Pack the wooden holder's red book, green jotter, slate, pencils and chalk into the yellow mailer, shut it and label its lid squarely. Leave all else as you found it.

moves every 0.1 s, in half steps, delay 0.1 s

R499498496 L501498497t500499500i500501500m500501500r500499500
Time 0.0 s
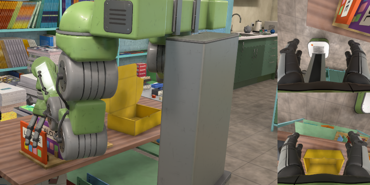C514 R558622686500600500449500414126t518426647i518574647m482574647r482426647e542570611 L422621567500600500551500586126t518574647i518426647m482426647r482574647e453574498

L495498493500496500500t500498501i500502501m500502501r500497501
L489498488500490500500t500487504i500519505m500519505r500481505
R501496494 L478498479500480500500t500498500i500503500m500503500r500498500
L466496468500470500500t500497499i500502499m500502499r500498499
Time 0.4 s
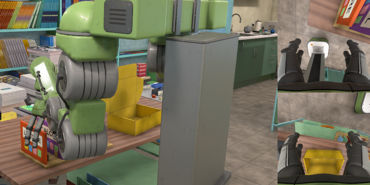C514 R558622686500600500449500414126t518426647i518574647m482574647r482426647e542570611 L420621566500600500547500588117t518567649i518434649m482434649r482565649e452574497

L453496457500460500500i500496497m500496497r500503497
L443496449500450500500t500498499i500501498m500501498r500499498
L438494445501446502500t500497499i500503499m500503499r500497499
L437496444500444500500t500494500i500504500m500504500r500496500
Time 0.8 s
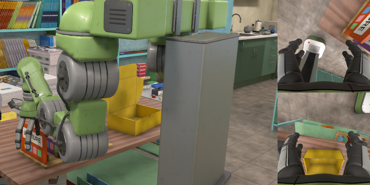C514 R558621686500600500449500414126t518426647i518574647m482574647r482426647e542570611 L410620557500600500518500598116t518567647i518434647m482434647r482566647e449576493

L438496445500444500500t500490500i500505500m500505500r500495500
L438496445500444500500t500496500i500505500m500505500r500495500
L438496445498444501500t500494500i500510500m500510500r500490500
L438494445498446501500t500494500i500505500m500505500r500495500
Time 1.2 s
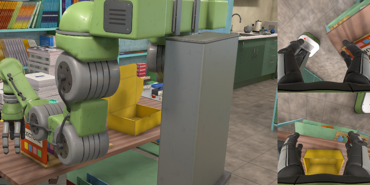C514 R558621686500600500449500414126t518426647i518574647m482574647r482426647e542570611 L397620547500600501479499598103t518559647i518440647m482440647r482560647e444578489

L438494445500446500500t500492500i500505500m500505500r500495500
L437496444500444500500t500493500i500505500m500505500r500495500
L438496445500444500500t500494500i500510500m500510500
L436494447499446503500t500494500i500505500m500505500r500495500
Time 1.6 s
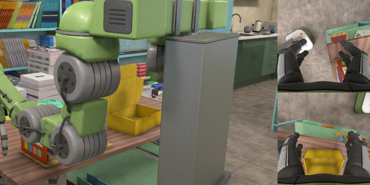C514 R558621686500600500449500414126t518426647i518574647m482574647r482426647e542570611 L384619536501600500442500582087t518550647i518447647m482447647r482553647e439578485

L438496445499446503500t500494500i500505500m500505500r500495500
L438496445500444500500t500494500i500505500m500505500r500495500
L439494447500444500500t500495500r500490500
L439494447500446500500t500494500i500505500m500505500r500495500
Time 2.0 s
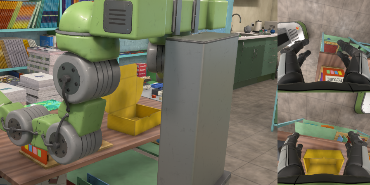C514 R558621686500600500449500414126t518426647i518574647m482574647r482426647e542570611 L371618525500600500415500553073t518543647i518454647m482454647r482547647e432579482

L439496447498446501500t500494500i500505500m500505500r500491500
L439496447499444503500i500505500m500505500
L441496446501444502500t500495500i500510500m500510500r500490500
L441494446501444502500t500495500i500505500m500505500r500495500
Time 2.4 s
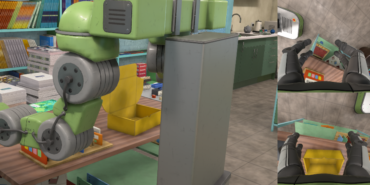C514 R558621686500600500449500414126t518426647i518574647m482574647r482426647e542570611 L359618515500600500401500517061t518537647i518460647m482460647r482538647e424578479

L439494447500446500500t500495500i500509500m500509500r500495500
L439496447500446500500t500495500r500495500
L439496447500446500500t500495500i500510500m500510500r500495500
L441496446499444503500t500494500i500506500m500506500r500494500
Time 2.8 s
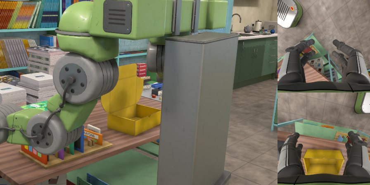C514 R558621686500600500449500414126t518426647i518574647m482574647r482426647e542570611 L346617504500600500403500478046t518531647i518468647m482468647r482532647e416576476

L441494446499444503500t500494500i500505500m500505500r500495500
L441494446499444503500t500494500i500505500m500505500r500495500
L444494451501448502500t500494500i500505500m500505500r500495500
L450496456501454502500i500505500m500505500r500495500
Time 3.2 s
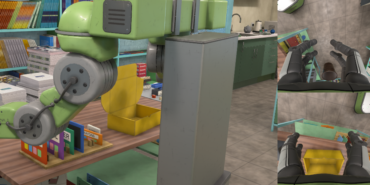C514 R558621686500600500449500414126t518426647i518574647m482574647r482426647e542570611 L334616494500600499419499442032t518524647i518475647m482475647r482526647e407573472

L462496466501466502500t500497499i500504499m500504499r500496499
L476496475500478500500t500491497i500513496m500513496r500487496
L487498485500486500500t500500499i500501500m500501500r500498500
Lt500502501r500500501
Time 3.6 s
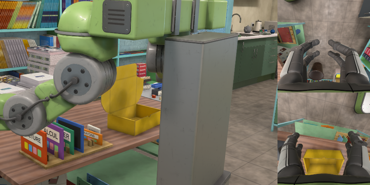C514 R558621686500600500449500414126t518426647i518574647m482574647r482426647e542569611 L327616488500600500433500425017t518517645i518484645m482484645r482518645e401568469

hold
hold
hold
hold
L502498496
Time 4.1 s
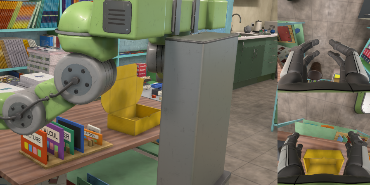C514 R558621686500600500449500414126t518426647i518574647m482574647r482426647e542569611 L326616488500600500435500424025t518521647i518480647m482480647r482520647e400567469

hold
L504498495
hold
L502498496
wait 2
B500496500
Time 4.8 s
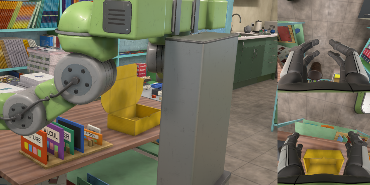C514 R558621686500600500449500414126t518426647i518574647m482574647r482426647e542570611 L327616487500600500435500424025t518521647i518480647m482480647r482520647e400567468

B500491500
B499483499
B499477499
B499470498
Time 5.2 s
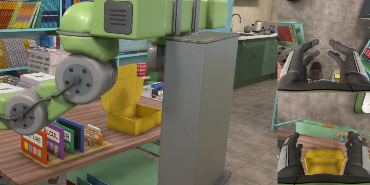C514 R559621688500600500449500414126t518426647i518574647m482574647r482426647e544569614 L328616489500600500435500424025t518521647i518480647m482480647r482520647e402567471

B499464498
B499459498
B499454498
B499450498
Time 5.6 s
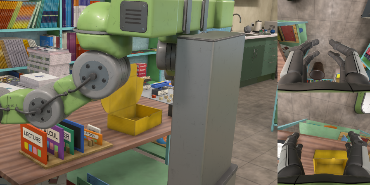C514 R568621700500600500448500414126t518426647i518574647m482574647r482426647e552569625 L336616503500600500434500425025t518521647i518480647m482480647r482520647e410567484

B498445497
B498442497
B498439497
B498437497
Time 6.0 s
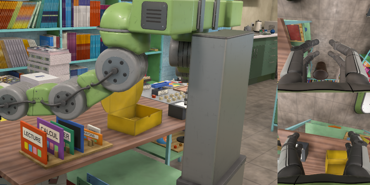C514 R582621718500600500448500415126t518426647i518574647m482574647r482426647e565569644 L348616523500600500434500425025t518521647i518480647m482480647r482520647e421567503

B498435497
B498434497
B498434497
B498435497
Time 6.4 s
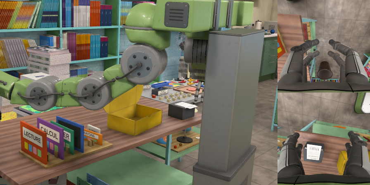C514 R598621740500600500447500415126t518426647i518574647m482574647r482426647e580569665 L362616546500600500433500426025t518521647i518480647m482480647r482520647e436567526

B498437497
B498439497
B498441497
B498445497
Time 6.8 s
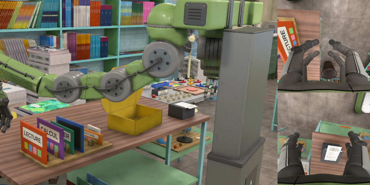C514 R614622761500600500446500416126t518426647i518574647m482574647r482426647e596570687 L377616570500600500432500426025t518521647i518480647m482480647r482520647e450567548

B499449498
B499453498
B499458498
B498464498
